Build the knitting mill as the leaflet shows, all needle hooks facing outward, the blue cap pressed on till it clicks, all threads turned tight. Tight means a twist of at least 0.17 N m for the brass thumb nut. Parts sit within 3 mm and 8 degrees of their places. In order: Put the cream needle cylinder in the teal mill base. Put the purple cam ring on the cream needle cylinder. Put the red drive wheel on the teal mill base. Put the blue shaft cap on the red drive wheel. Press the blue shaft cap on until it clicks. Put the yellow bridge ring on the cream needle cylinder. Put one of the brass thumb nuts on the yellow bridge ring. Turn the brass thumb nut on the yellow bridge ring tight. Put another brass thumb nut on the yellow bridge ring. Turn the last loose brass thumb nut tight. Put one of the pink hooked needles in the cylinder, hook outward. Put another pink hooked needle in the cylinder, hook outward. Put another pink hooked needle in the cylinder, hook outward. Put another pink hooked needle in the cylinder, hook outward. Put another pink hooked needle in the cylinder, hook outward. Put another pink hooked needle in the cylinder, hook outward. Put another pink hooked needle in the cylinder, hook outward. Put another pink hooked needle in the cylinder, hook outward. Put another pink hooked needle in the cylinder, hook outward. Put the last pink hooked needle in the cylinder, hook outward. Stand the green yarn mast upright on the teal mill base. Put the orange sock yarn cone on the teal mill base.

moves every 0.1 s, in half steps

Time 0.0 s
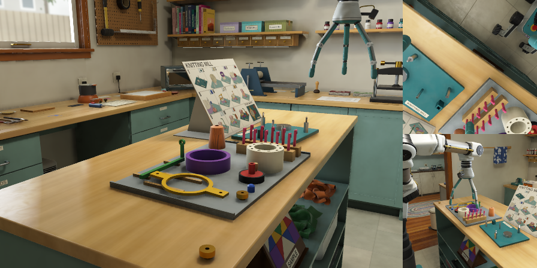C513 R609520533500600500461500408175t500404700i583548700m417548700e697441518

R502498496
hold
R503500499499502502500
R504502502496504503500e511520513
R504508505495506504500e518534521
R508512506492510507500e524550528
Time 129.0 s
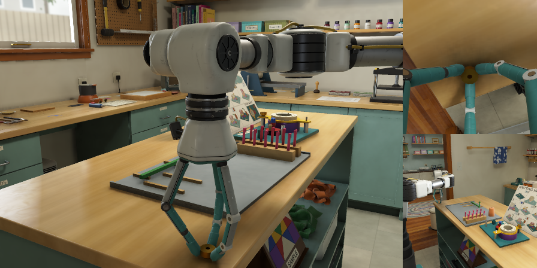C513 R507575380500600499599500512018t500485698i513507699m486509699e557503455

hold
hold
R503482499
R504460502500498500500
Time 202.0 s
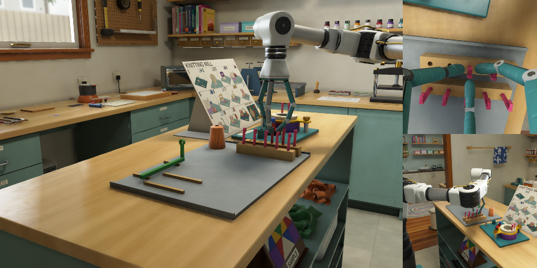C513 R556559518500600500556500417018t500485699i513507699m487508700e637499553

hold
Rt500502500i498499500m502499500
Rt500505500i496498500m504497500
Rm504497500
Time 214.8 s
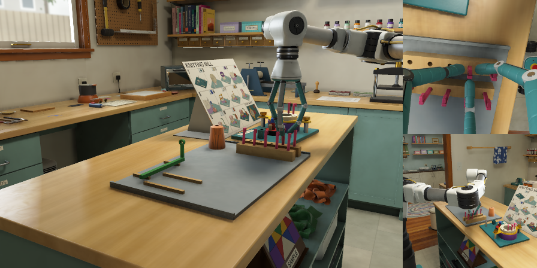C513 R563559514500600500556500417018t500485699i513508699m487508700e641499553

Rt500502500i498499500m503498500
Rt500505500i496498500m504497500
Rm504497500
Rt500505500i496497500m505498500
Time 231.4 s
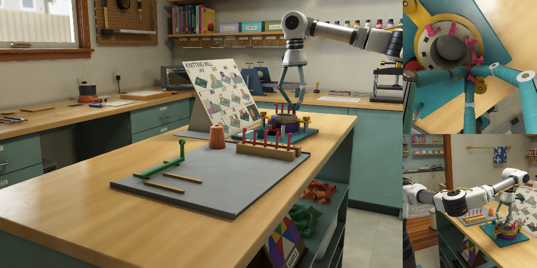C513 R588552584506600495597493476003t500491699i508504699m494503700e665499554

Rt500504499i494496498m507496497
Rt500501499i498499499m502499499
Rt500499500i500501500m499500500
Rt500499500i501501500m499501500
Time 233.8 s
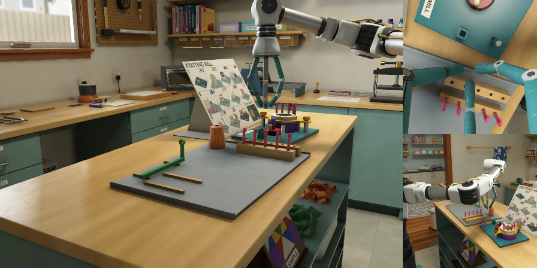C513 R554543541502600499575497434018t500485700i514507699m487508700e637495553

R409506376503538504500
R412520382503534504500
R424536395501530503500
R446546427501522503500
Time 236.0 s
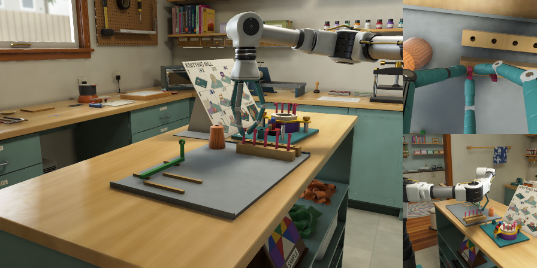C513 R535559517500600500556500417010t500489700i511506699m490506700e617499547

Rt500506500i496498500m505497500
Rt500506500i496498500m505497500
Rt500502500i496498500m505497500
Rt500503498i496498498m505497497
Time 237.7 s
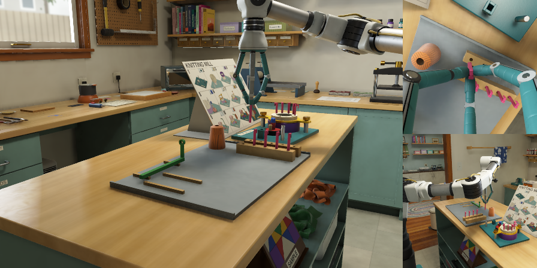C513 R541539530499600500580501440003t500493699i509505699m494504699e625491549

R571488641506396501500
R571494641506390501500
R571498641506388501500
R571496641509388500500
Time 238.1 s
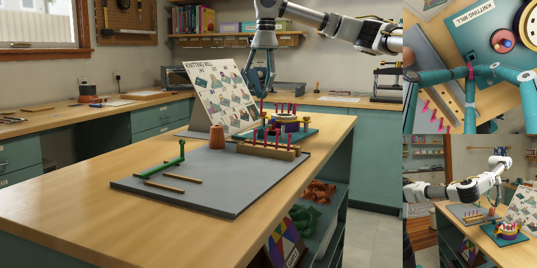C513 R554538556497600502600503504003t500493699i509505699m494504699e639492553

R569498640509394500500
R569498640510402498500
R567500636507414499500
R563502625505430498500
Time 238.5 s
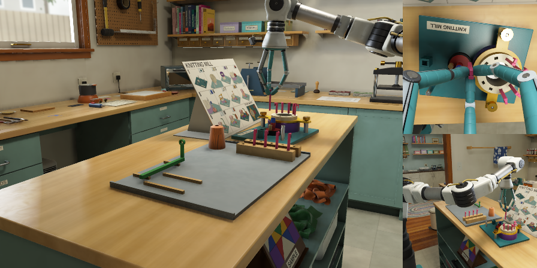C513 R565538580495600504584502555003t500493699i509505699m494504699e649493554

R548514590505452498500
R530522554505472498500
R512522520i491494496m507495497
hold
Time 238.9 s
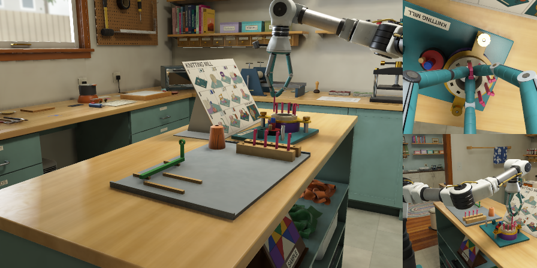C513 R570542590495600505573500568003t500493699i508505699m494504699e653494554

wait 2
R502496496
hold
R502498496497500501500
R500500496
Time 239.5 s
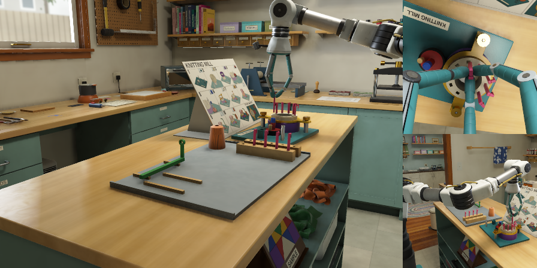C513 R570542590495600505573500568003t500493699i508505699m494504699e653495554

R499504497496500500500
R499506497
R499506497
R500506496
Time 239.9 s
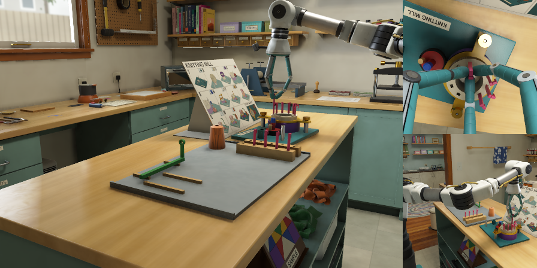C513 R569543590496600504573501568003t500493699i508505699m494504699e653495554

R502506496
R502508496
R502510496
R502512496
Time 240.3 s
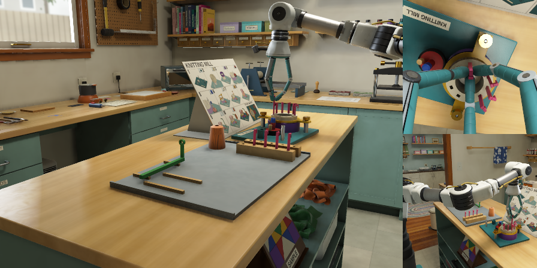C513 R570545590496600504573501568003t500493699i508505699m494504699e653496554

R502512496
R502510496
R502510496
R500510496
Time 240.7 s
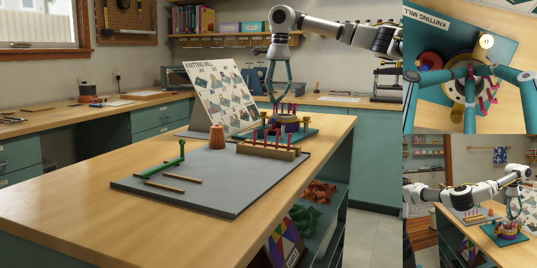C513 R570548590496600504573501568003t500493699i508505699m494504699e654496554

R500512496
R499512497
R501510498500502500500
R501510498
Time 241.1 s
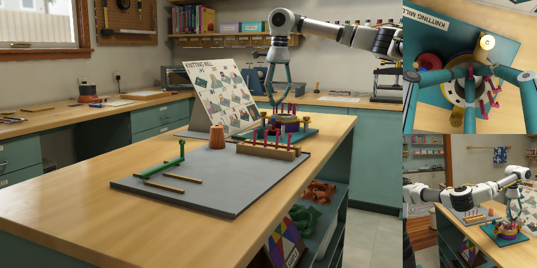C513 R569550590496600503574501568003t500493699i508505699m494504699e654497554

R502510496
R502510496
R502508496
hold
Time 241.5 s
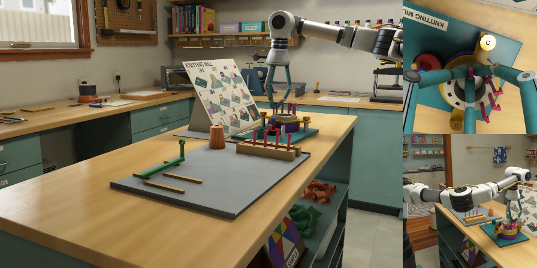C513 R570552590496600503574501567003t500493699i508505699m494504699e654498554

hold
hold
hold
hold
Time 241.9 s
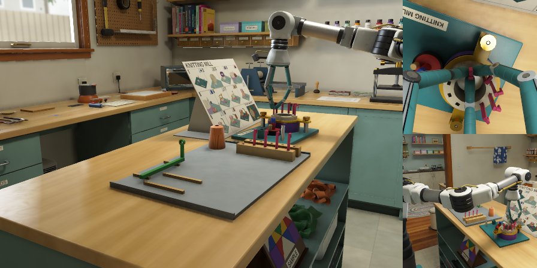C513 R570552590496600503574501567003t500493699i508505699m494504699e654498554

Rt500506498i492494497m507497498
Rt500503499i496497498m503499499
Rt500499500i501500500m500500499
Ri501501500m499500500
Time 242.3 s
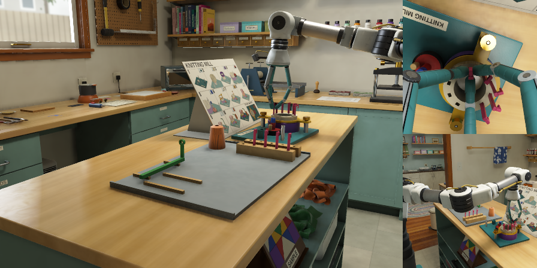C513 R570552590496600503574501567006t500492700i509505699m493505700e654498554

Rt500498500i501501500m499500500
Rt500498500i502501500m498501500
Rt500496500i503502500m497502500
Rt500494500i504502500m495503500
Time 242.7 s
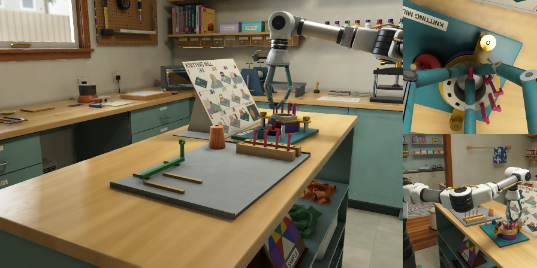C513 R570552590496600503574501567012t500488700i512507700m490506700e654498554

Ri502501500
Rt500498500
hold
R500484496
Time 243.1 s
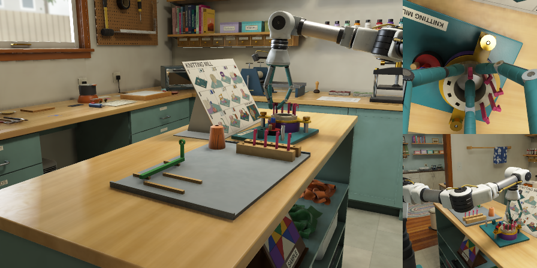C513 R570552590496600503574501567018t500485700i513508700m487508700e654498554

R501466494
R492452469500496500500e487482500
R479448433501494498500
R463458393501488498500
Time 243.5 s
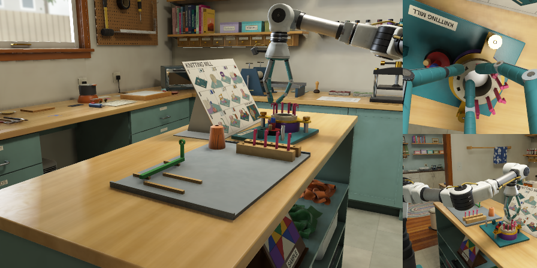C513 R567546584496600503573501569018t500485700i513508700m487508700e653496554

R456472371499486497500
R453484361499482497500
R453492356497480496500
R451496355497478496500e454498497
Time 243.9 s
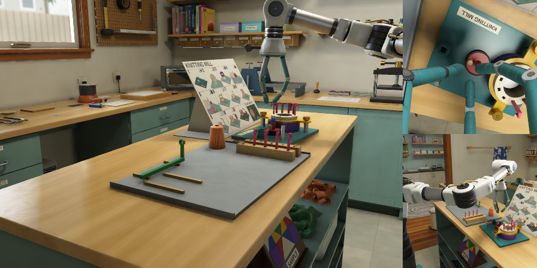C513 R560543562497600503565499576018t500485700i513508700m487508700e648495554

R451496355497478496500e446496495
R451496355497478496500e441492492
R451496355497478496500
R453500356496478498500
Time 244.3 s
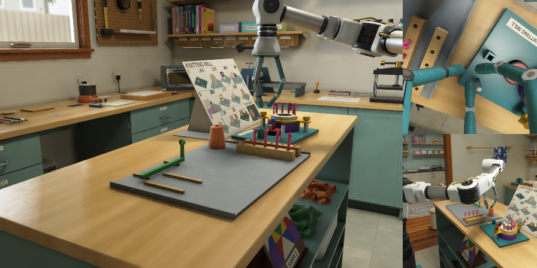C513 R551543539499600502555499583018t500485700i513508700m487508700e638493553

R453506356496478498500
R456518364496482498500
R459532375498484499500
R470544406498488499500
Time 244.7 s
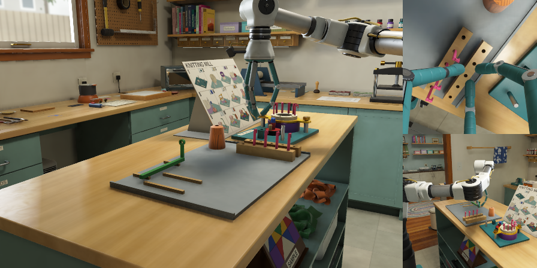C513 R544547517500600501546499589018t500485700i513508700m487508700e625494550

R483548442
R493536474
R498520490
hold
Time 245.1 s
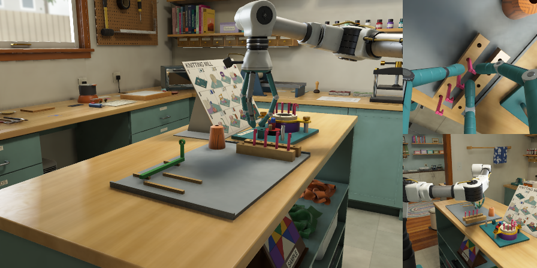C513 R542553512500600500544500590018t500485700i513508700m487508700e621497548

hold
hold
R501510498
R501524498
R501534498
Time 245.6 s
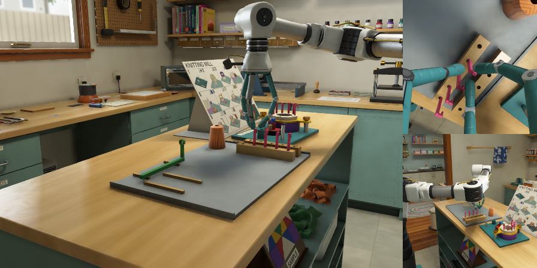C513 R542554512500600500544500590018t500485700i513508700m487508700e621497549

R501534498e507510504
R501524498
hold
hold
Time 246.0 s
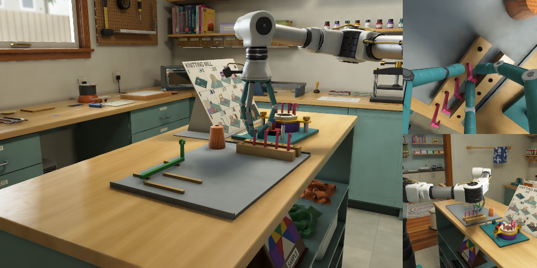C513 R542559512500600500544500590018t500485700i513508700m487508700e622499549

Rt500503500i497499500m503498500
Rt500505500i496498500m505497500
Rt500505500i496498500
Rt500505500i496497500m505497500
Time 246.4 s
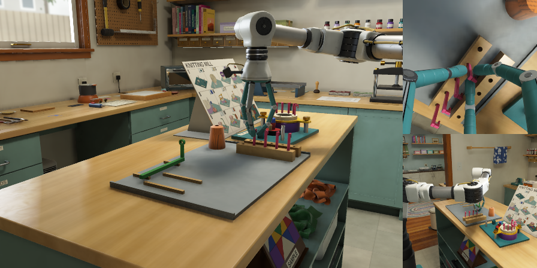C513 R542559512500600500544500590010t500489700i511506700m491506700e622499549

Rt500505500i496497500m505497500
Rt500505500i495497500m505497500
Rt500503498i495498498m505497497
Rt500507496i490495495m510494494
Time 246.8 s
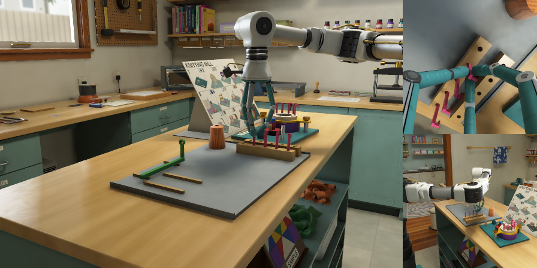C513 R542559512500600500544500590004t500492700i508505700m493504700e622499549

Rm510494495
Rt500507498i491495496m509495496
hold
hold
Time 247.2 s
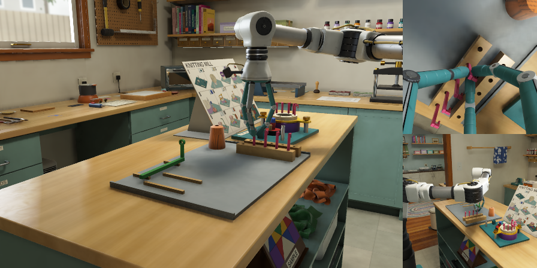C513 R542559512500600500544500590003t500492699i508504699m494504699e622499549

R502478496
R503458499500502500500
R504424505500512500500
R512402515500526500500
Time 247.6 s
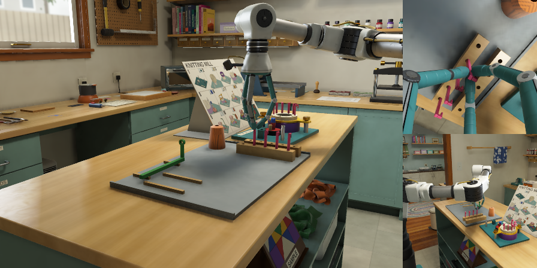C513 R542552513500600500547500588003t500492699i508504699m494504699e622497549

R529398544501548498500
R548412572499570497500
R564440599499588497500
R571464611499600497500
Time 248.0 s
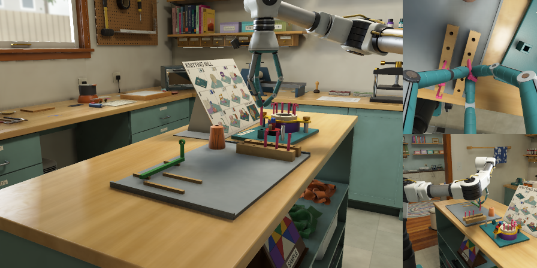C513 R550539525501600499577500564003t500492699i508504699m494504699e628492550

R572482612499604497500e589500519
R570492608500606496500e587504516
R567496605500606496500e579504512
R568498603503606495500e572504508
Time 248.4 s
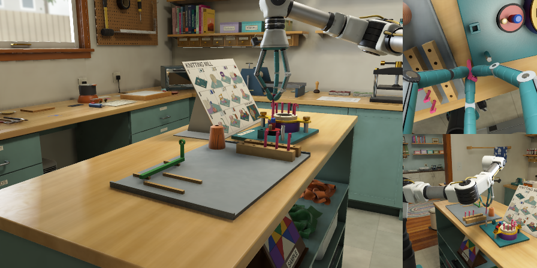C513 R561538543502600497600498509003t500492699i508504699m494504699e643492553

R567498605503606495500
R570496608503604495500
R574498613503604495500
R576498618503600495500
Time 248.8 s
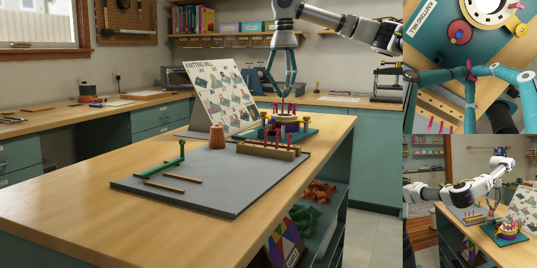C513 R573538561503600497587496451003t500492699i508504699m494504699e653493554

R573500615503588495500
R569504606502572496500
R549514575502546496500
R530524543501526498500
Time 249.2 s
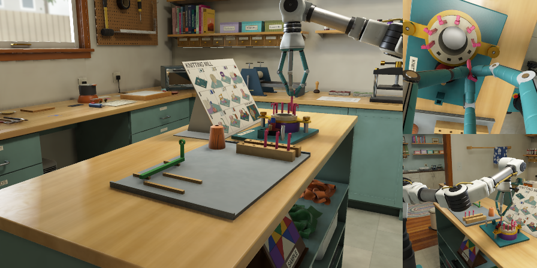C513 R583539577504600495563494423003t500492699i508504699m494504699e661495554

R512520515
R504510502503502499500
hold
hold
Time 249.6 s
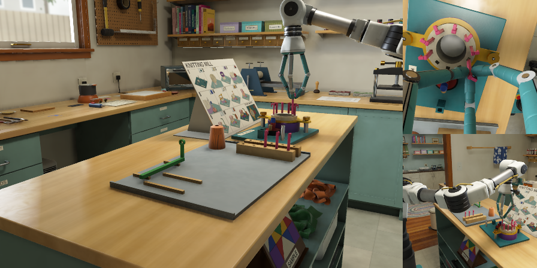C513 R584542579504600496560494420003t500492699i508504699m494504699e662495554

R500498496
hold
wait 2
R503500495502500501500
R504502493506498501500
